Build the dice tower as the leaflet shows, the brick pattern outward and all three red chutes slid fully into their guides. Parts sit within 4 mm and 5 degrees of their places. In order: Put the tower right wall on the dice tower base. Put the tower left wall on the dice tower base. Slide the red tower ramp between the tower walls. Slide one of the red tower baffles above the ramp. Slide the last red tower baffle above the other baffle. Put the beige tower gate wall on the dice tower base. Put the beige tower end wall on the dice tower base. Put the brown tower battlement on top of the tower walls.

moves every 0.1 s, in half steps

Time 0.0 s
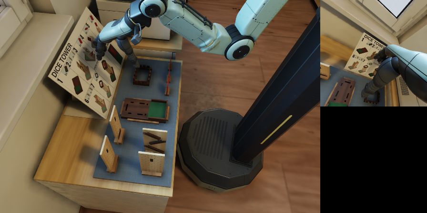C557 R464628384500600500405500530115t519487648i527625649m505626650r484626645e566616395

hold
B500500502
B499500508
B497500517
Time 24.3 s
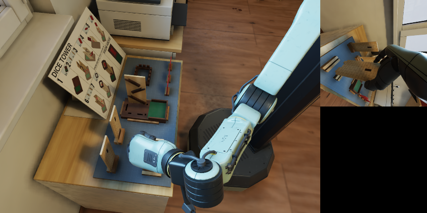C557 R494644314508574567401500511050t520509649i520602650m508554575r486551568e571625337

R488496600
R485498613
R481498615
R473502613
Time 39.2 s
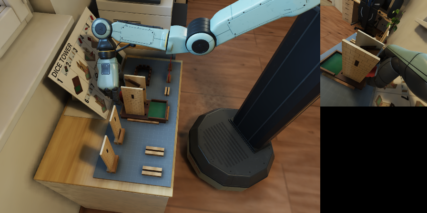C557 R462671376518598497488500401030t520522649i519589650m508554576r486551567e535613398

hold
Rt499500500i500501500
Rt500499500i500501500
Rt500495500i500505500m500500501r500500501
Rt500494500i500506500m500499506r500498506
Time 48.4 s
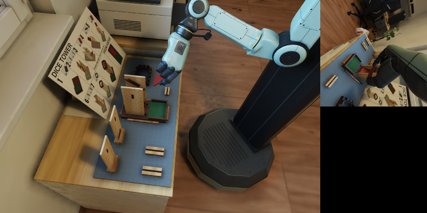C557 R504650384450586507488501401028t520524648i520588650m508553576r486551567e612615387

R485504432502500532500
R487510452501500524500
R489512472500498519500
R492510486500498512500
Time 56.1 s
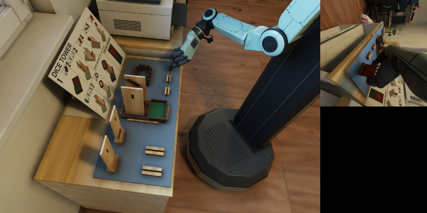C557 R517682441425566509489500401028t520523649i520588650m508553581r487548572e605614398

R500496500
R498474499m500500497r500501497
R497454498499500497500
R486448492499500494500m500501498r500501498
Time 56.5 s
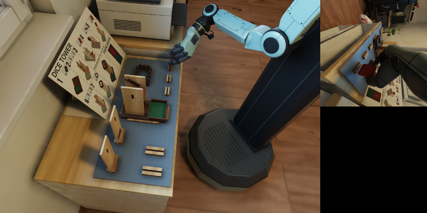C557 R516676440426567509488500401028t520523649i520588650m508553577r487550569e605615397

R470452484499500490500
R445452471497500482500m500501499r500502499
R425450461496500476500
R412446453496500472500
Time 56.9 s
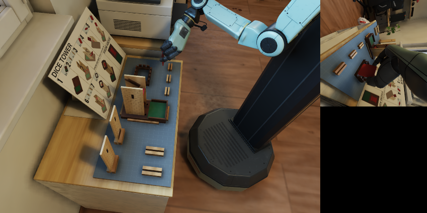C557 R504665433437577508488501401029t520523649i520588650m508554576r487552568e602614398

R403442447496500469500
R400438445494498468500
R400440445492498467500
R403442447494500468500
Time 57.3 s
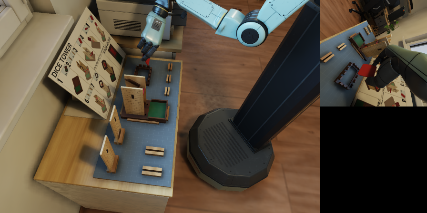C557 R483653421459591505489500401029t520523649i520588650m508554576r487552568e582609406

R405442448496500469500
R409446449495500471500
R417450449493500472500
R424456444495500474500
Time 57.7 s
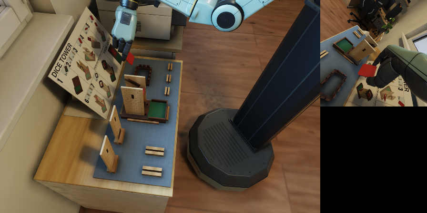C557 R465642409481598502488500401029t520523649i520588650m508554576r487552568e557597409

R431462436495500474500
R442470427497500475500
R458484415496500476500
R474494409496500479500
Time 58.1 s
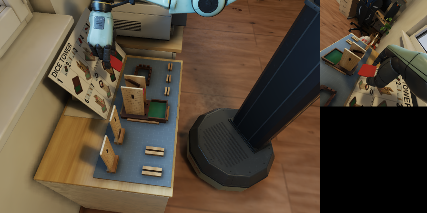C557 R454637392501600499488500401029t520523649i520588650m508554576r487552568e537581405

R486500416497500482500
R494504433498500487500
R504510455499500494500
R511512474498500499500
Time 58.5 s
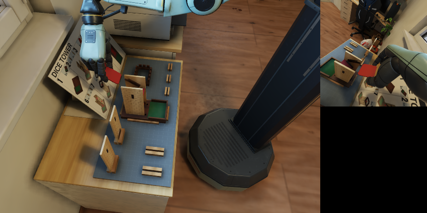C557 R454639378510599499489500401029t520523649i520588650m508554576r487552568e531575399

R508506486
R503502495
hold
hold
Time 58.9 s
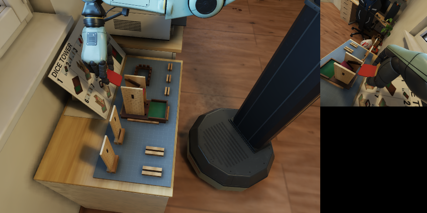C557 R455639377510600498489500401029t520523649i520588650m508554576r487552568e533577398

hold
hold
R512508500499500497500
R520514498
R525518497
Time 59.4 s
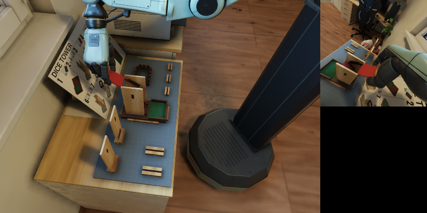C557 R457641377511599498489499401029t520523649i520588650m508554576r487552568e534579398

R528518496
R528518496
R523516498
R513510498
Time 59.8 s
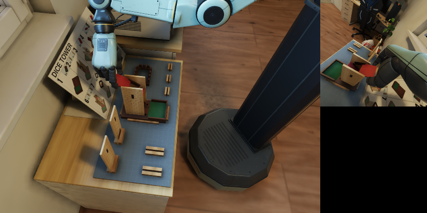C557 R463645376511599498489499401029t520523649i520588650m508554576r487552568e540585397

hold
hold
Rt501511498i501489498
Rt500504500i500496500
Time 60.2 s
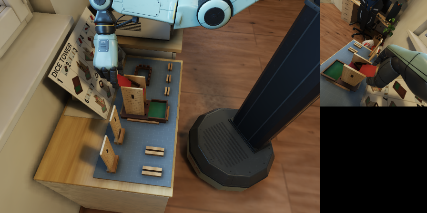C557 R463645376511599498489499401029t520523649i520588650m508554576r487552568e540586397

Rt500499500i500501500
hold
Rt500499500i500501500
hold
Rt500497500i500503500
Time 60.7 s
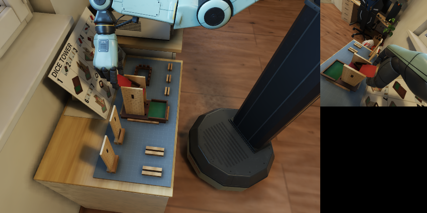C557 R463645376511599498489499401032t519521649i519590650m508554576r487552568e540585397

Rt500494500i500506500m500499504r500499503
Rt500495500m500500507r500499506
Rm500500507r500499506
Rm500500507r500499506
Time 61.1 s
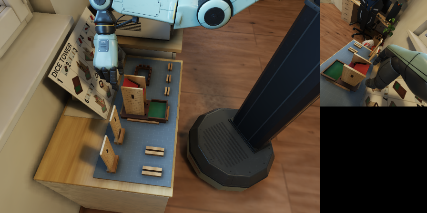C557 R463645376511599498489499401040t519516649i519596650m508553582r487551573e540585397

Rm500499506r500498505
Rm500499505r500498505
hold
Rt500501500
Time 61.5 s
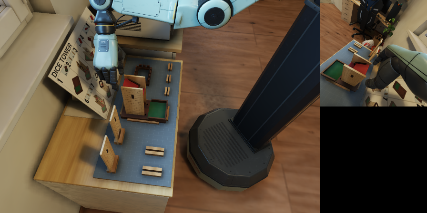C557 R463645376511599498489499401039t519516649i519596650m508552589r487548580e540585397

Rm500500501
hold
R501498498
R499480497501500506500
R497458493503500514500t500499500i500502500
R501450484504500521500t500496500i500504500
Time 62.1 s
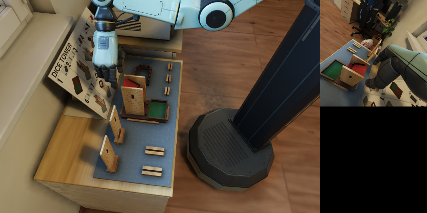C557 R462640376506600499489500401039t519516649i519596650m508552590r487548580e543588396

R507454474502500523500t500499500i500501500
R515464460502500527500t500496500i500504500
R521472447503500533500t500499500i500501500
R527478437504500535500t500496500i500504500
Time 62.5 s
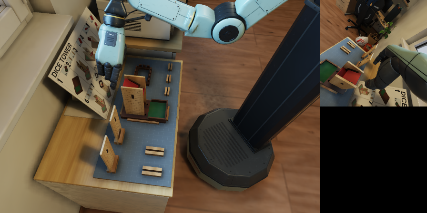C557 R464632368484599502488500401045t519513649i519600650m508552590r487548580e554598392

R530480432505500538500t500494500i500506500
R531482430505500541500
R527484430506500548500
R522488434505500553500
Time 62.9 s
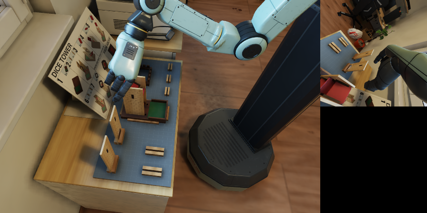C557 R469627353454589506488500401053t519507649i519606650m508552590r487548580e574608385

R520494442506498555500
R514500450508498556500
R509504463506500548500
R504504474503500537500
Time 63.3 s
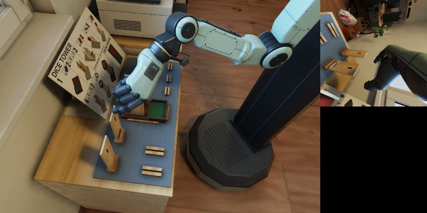C557 R471625342424564509488500401053t519507649i519606650m508552590r487548580e594614384

R501504487502498523500
hold
hold
hold
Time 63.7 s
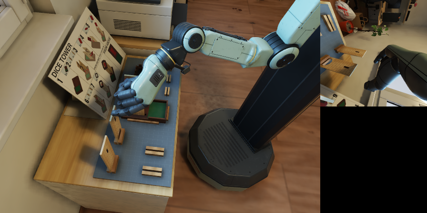C557 R471625340418556509489500401053t519507649i519606650m508552590r487548580e599614384

hold
hold
R500502500
R500512500e502510501
R500524500e502526501
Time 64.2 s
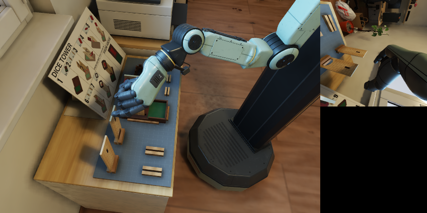C557 R471627340418556509489500401053t519507649i519606650m508552590r487548580e599615384

R500536500e500538500
R500546500e502542501
R500552500e504542500
R500548500e503540499
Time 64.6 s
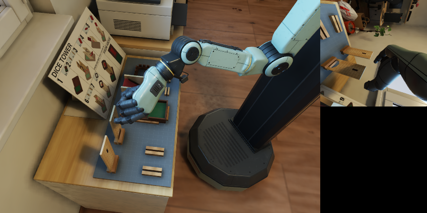C557 R471638340418556509489500401053t520507649i519606650m508552590r487548580e599624384

R500540500e502540501
R500538500e500540500
R500538500e500540500
R500538500e500540500
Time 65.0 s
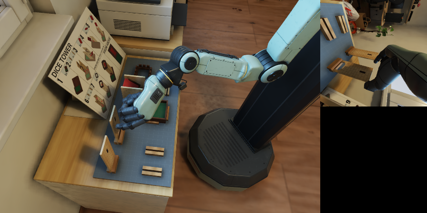C557 R471647340418556509489500401053t519507649i519606650m508552590r487548580e599633384

R500538500e500540500
R500540500e500540500
R500540500e500540500
R500540500e500540500
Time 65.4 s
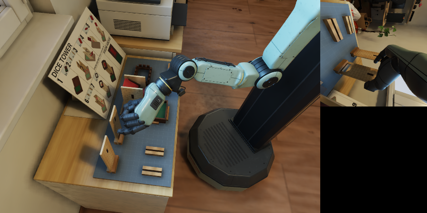C557 R471656340418556509489500401053t519507649i519606650m508552590r487548580e599642384

R500536500e500540500
R500528500e498540499
R500514500e498526499
hold
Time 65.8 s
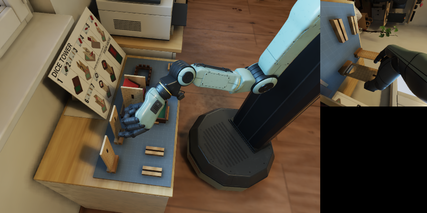C557 R471660340418556509489500401053t519507649i519606650m508552590r487548580e599649384

hold
hold
hold
R483516501t500501500
R467528503t500504500i500497500
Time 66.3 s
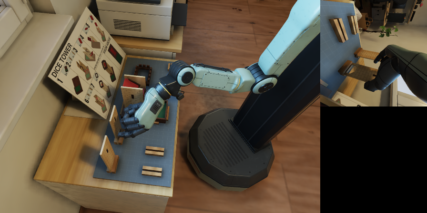C557 R470662340418556509489500401053t519507649i519606650m508552590r487548580e598649384

R465530504
R472526504i500497500
R482514503t500502500
R493504500t501508500i501492500m500500497r500500498
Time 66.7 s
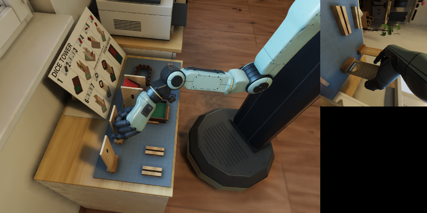C557 R463667341418556509489500401048t519511649i519603650m508552590r487548580e593648384

R500502500t500500499i500499500m500501500r500501500
Rt500498500m500500501r500500501
R500500500500502500500t499500500i500499500r500500501
R500500500t500505500i500494499
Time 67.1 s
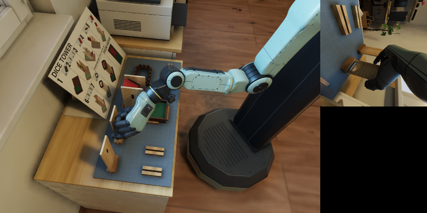C557 R463667341418556510488500401046t520512649i520600650m508552590r487548580e593648383

Rt500505500i500491500
Rt500505500i500496500
Ri500497500m500500499
Rt500511499i501490499m500500497r500500497
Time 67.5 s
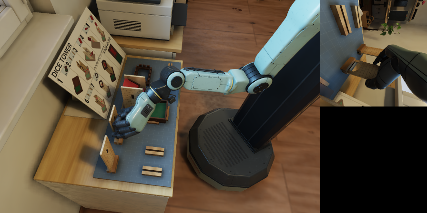C557 R463667341418556510488500401039t519516649i519596650m508552590r487548580e593648383

Rt501518498i502483498m500499496r500500496
Rt501519497i502481497m500500496
Rt501520497i502479497m500500496r500500497
Rm500500496r500500497
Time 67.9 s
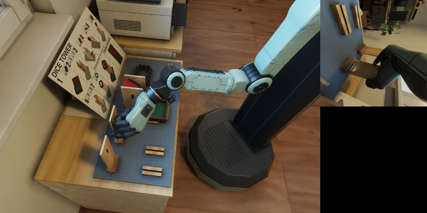C557 R463667341418556510488500401037t519517649i519594650m508552585r487548575e593648383

Rt502520497m500500496r500500497
Rm500500496r500501497
Rm500500496r500501497
R500496500
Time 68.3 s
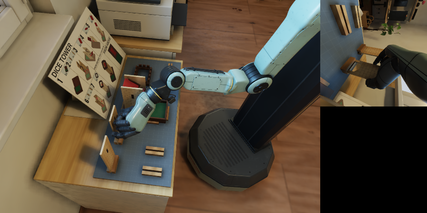C557 R463667341418556510488500401037t519517649i519594650m508552579r487549571e593648383

R500474500m500501497r500501497
R500452500
R506450499
R515458498t501520497m500501499r500501498
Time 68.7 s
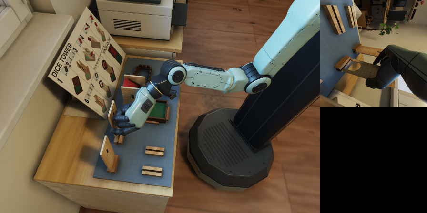C557 R464659341418556510488500401038t520517649i519594650m508553577r487550569e592648383

R533472497
R551486494
R572496493
R589500493
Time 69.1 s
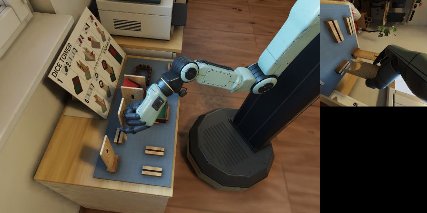C557 R475655340418556510488500401038t520517649i519594650m508554576r487551567e600649385

R582502504
R567502518
R547502538
R530502558
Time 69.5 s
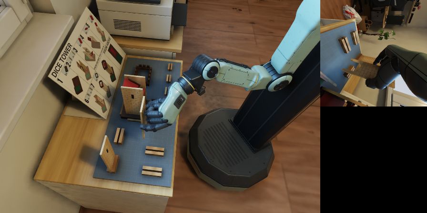C557 R490655344418556510488500401038t520517649i519594650m508554576r487551567e616650388

R519504580500500500500
R512504594
R508504597
R505506590
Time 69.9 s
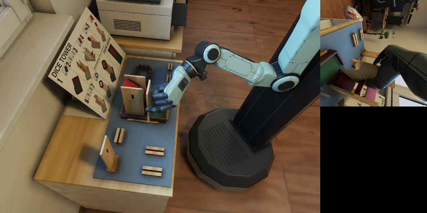C557 R494656363418556509489499401038t520517649i519594650m508554576r487551567e622650387

R497510566502502501500
R490514539t500520497
R485520517502502501500
R484524507501500503500
